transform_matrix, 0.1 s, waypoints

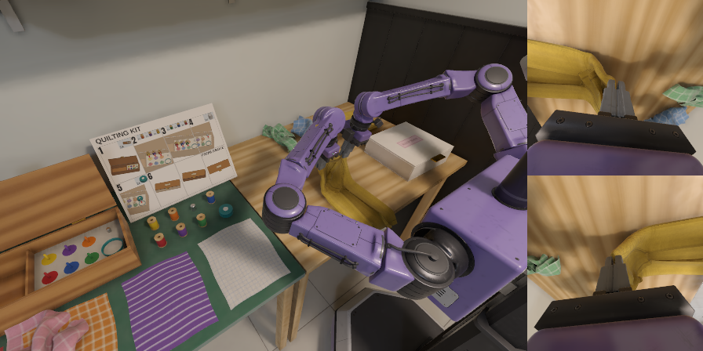R 515 -33 113, 14 14 -98, -99 1 -14, 4. L 513 87 114, 14 -14 -98, 99 2 14, 4. Base. Camera 7 636 717, 63 -39 -67, -53 -84 -2
right matrix: 0.005 -0.990 0.139 0.515 -0.990 0.014 0.141 -0.033 -0.141 -0.139 -0.980 0.113; gripper: 0.004
left matrix: -0.004 0.990 0.144 0.513 0.990 0.024 -0.137 0.087 -0.139 0.142 -0.980 0.114; gripper: 0.004
base: 0.000 0.000 0.000

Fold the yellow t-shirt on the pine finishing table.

right matrix: 0.009 -0.979 0.202 0.481 -0.990 0.020 0.137 -0.033 -0.138 -0.201 -0.970 0.132
left matrix: -0.004 0.979 0.205 0.480 0.990 0.032 -0.135 0.087 -0.138 0.203 -0.969 0.131
